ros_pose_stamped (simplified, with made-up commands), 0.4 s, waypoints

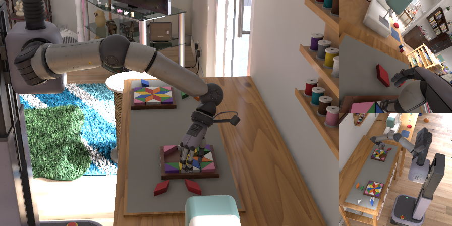R 530 -380 61, -1 0 -100, -64 -77 0, 42, tips 13 12 105, 20 66 105, 5 66 106, -8 33 55. Base. Camera 407 -1634 839, 4 90 -44, 100 -5 -1
pose: {position: {x: 0.5299, y: -0.3796, z: 0.0609}, orientation: {x: -0.941, y: 0.338, z: 0.004, w: 0.000}}
gripper: {position: 0.0417}
thumb: {thumb_x: 0.0125, thumb_y: 0.0119, thumb_z: 0.1047}
index: {index_x: 0.0198, index_y: 0.0663, index_z: 0.1055}
middle: {middle_x: 0.0052, middle_y: 0.0661, middle_z: 0.1057}
ring: {ring_x: -0.0080, ring_y: 0.0333, ring_z: 0.0551}
base: {forward: 0.0000, left: 0.0000, turn_left: 0.000}

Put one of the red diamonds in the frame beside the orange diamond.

pose: {position: {x: 0.5241, y: -0.4293, z: 0.0536}, orientation: {x: -0.955, y: 0.297, z: 0.003, w: 0.000}}
gripper: {position: 0.0424}
thumb: {thumb_x: 0.0126, thumb_y: 0.0118, thumb_z: 0.1047}
middle: {middle_x: 0.0052, middle_y: 0.0662, middle_z: 0.1057}
ring: {ring_x: -0.0080, ring_y: 0.0333, ring_z: 0.0548}
base: {forward: 0.0000, left: -0.0001, turn_left: 0.000}
